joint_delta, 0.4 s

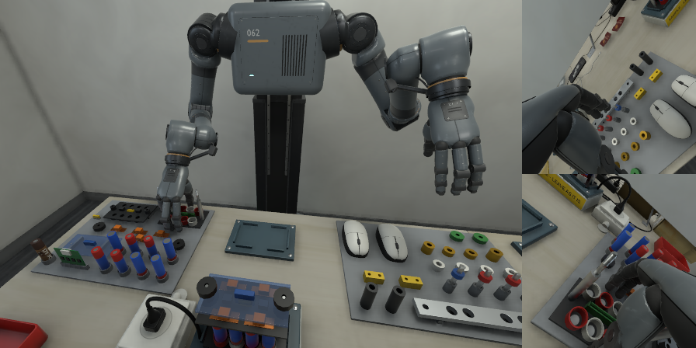R joints -23 22 -20 127 -4 -65 28, 421 -239 763, 0 0 -100, 100 -5 0, 78, tips 17 0 124, 28 94 124, 6 94 125, -13 40 67. L joints -3 38 2 139 25 -102 10, 437 346 946, -13 27 -96, -98 11 16, 96, tips 17 13 122, 29 -106 123, 6 -107 125, -18 -107 121. Torso joints 640. Base. Camera 885 37 1190, -85 -10 -52, -11 99 -2

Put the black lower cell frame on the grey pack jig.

R500500500500500500500486t500506500i499490500m500492500r500500499 B500500500
